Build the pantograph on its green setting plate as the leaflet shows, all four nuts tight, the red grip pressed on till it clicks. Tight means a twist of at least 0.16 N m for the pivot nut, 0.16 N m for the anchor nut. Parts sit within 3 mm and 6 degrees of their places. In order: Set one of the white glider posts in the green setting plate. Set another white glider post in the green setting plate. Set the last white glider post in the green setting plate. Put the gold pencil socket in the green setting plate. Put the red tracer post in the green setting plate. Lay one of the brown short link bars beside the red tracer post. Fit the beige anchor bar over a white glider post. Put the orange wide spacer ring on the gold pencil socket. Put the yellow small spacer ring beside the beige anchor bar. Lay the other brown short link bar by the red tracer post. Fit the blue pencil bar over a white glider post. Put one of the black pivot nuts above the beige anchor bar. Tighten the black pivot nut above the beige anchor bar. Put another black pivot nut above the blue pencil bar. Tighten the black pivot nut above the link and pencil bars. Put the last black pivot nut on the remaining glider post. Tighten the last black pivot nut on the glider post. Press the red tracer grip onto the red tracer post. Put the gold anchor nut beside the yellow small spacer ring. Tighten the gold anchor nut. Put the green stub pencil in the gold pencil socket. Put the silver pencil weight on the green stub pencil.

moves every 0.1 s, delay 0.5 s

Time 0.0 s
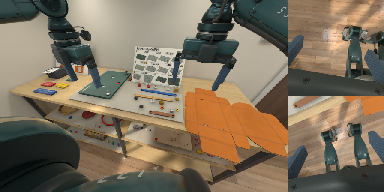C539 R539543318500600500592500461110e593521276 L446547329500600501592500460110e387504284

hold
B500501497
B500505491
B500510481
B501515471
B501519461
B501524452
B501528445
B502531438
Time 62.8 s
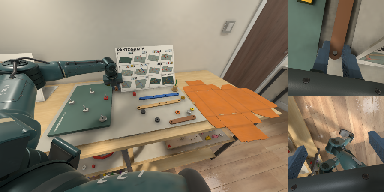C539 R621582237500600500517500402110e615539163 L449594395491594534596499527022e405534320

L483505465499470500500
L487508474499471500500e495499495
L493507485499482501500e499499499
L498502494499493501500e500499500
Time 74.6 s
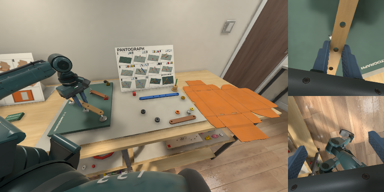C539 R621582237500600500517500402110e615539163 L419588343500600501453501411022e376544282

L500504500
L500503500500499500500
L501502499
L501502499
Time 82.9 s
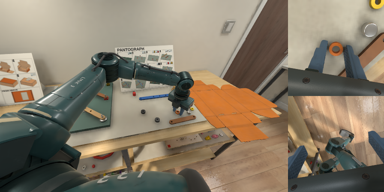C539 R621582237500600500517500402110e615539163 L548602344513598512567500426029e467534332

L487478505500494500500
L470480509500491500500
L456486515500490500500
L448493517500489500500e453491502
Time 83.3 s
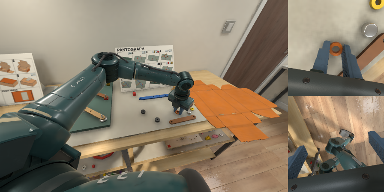C539 R621582237500600500517500402110e615539163 L548602344513598512568500426022e467533332

L446498517500489500500
L446500516500489500500
L447500517499490501500
L447500518499490501500
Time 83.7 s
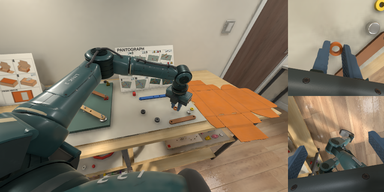C539 R620582237500600500518500402110e615539163 L540594347513598514574500433022e456529334

L446500517500489500500e455500488
L446500517500489500500
L447500517500489500500
L447501517500489501500
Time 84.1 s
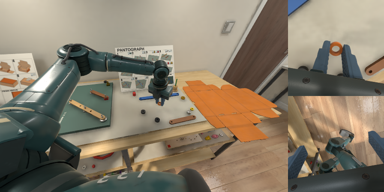C539 R621582237500600500517500402110e615539163 L517593354511598516584500445022e436528332

L446500517500489501500
L446500517500490501500e468504481
L446500517500490500500e470503480
L447500517500489500500
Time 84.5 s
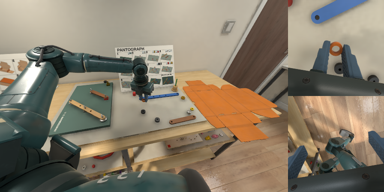C539 R621582237500600500517500402110e615539163 L495593361509598517591499459022e417530327

L447500517500489500500
L447500519500489501500
L449499523500489501500
L454497529500489500500
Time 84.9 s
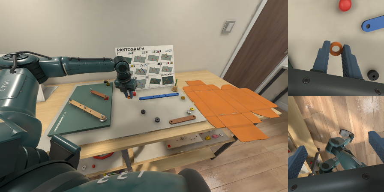C539 R621582237500600500517500402110e615539163 L472593368505598518596500473022e403532319

L461495537500489500500
L470494545500490501500e517492514
L480493550501490501500
L487491551501489501500
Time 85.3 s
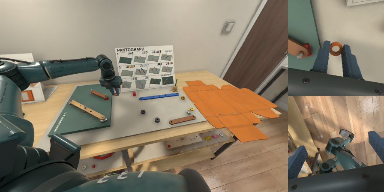C539 R621583237500600500517500402110e615539163 L449594376503598518599499489022e395535312

L492493545501489501500
L495494538501489500500
L498495525501492500500
L500498512
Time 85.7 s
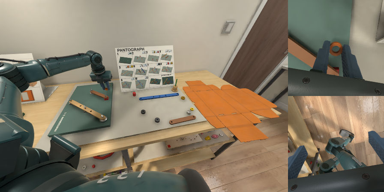C539 R621582237500600500517500402110e615539163 L434591392500598517600499504022e401533317

hold
hold
hold
L501503500
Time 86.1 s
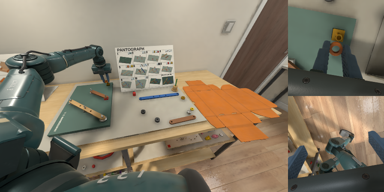C539 R621582237500600500517500402110e615539163 L430588409498598517598499520022e416533326

L501507500
L501508500
L501506501
L501503500
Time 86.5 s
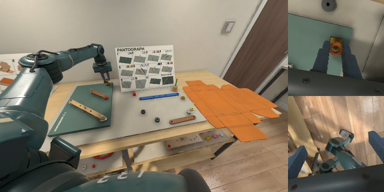C539 R621582237500600500517500402110e615539163 L430588410497598518598499521022e417533327

L501501498
L499501499
L497502501
L500502502
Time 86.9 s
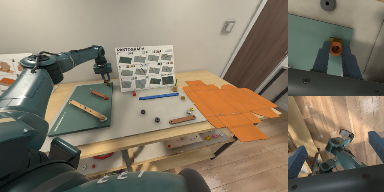C539 R621582237500600500517500402110e615539163 L431591410497598518598499521022e417534327

L503501501
L502500499
L499501497
L498501499
